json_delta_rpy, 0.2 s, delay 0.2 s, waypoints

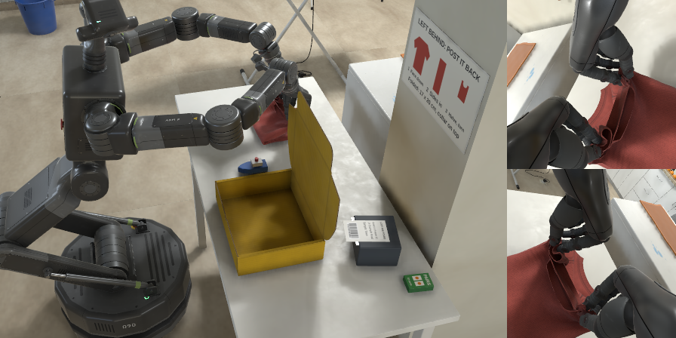R 648 -63 93, -13 -8 -99, 81 57 -15, 1, tips 15 36 125, 22 51 126, 4 53 126, -13 47 122, -28 49 109. L 648 53 94, -12 9 -99, -81 57 15, 0, tips 12 -36 125, 20 -49 125, 4 -51 126, -13 -47 122, -28 -48 109. Base. Camera 146 -1503 1187, 19 73 -66, 97 -25 0

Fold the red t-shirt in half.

{"right": {"position": {"x": 20.4, "y": -0.9, "z": -29.6}, "rotation": {"roll": -1.2, "pitch": 1.4, "yaw": 0.0}, "grip": 0.00, "thumb": {"thumb_x": 2.4, "thumb_y": 24.6, "thumb_z": -9.1}, "index": {"index_x": -2.2, "index_y": -12.2, "index_z": -4.5}, "middle": {"middle_x": 0.0, "middle_y": -5.3, "middle_z": -2.9}, "ring": {"ring_x": 0.1, "ring_y": -0.4, "ring_z": -0.2}, "little": {"little_x": 0.1, "little_y": 0.0, "little_z": 0.0}}, "left": {"position": {"x": 21.6, "y": -0.2, "z": -29.5}, "rotation": {"roll": 1.0, "pitch": 1.9, "yaw": 0.0}, "thumb": {"thumb_x": 5.7, "thumb_y": -24.9, "thumb_z": -9.5}, "index": {"index_x": 0.1, "index_y": 12.4, "index_z": -4.7}, "middle": {"middle_x": 0.4, "middle_y": 6.2, "middle_z": -2.9}, "ring": {"ring_x": 0.0, "ring_y": -0.3, "ring_z": -0.1}, "little": {"little_x": 0.1, "little_y": 0.0, "little_z": 0.0}}, "base": {"forward": 0.3, "left": 0.1, "turn_left": 0.0}}
